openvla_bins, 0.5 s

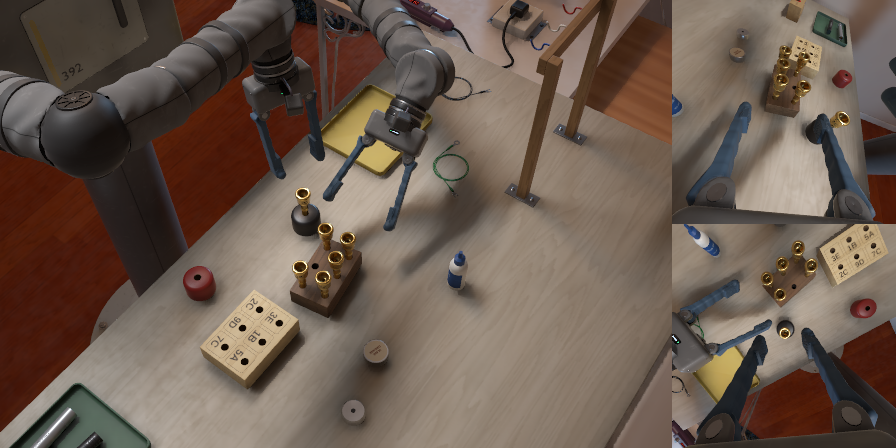R -63 -106 1283, 16 74 66, -86 43 -26, 55. L 41 -27 1346, -43 90 8, -88 -44 19, 100. Camera 1161, -4 -58 -81

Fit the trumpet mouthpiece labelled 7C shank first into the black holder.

128 128 128 128 128 128 114 129 126 127 128 128 128 206
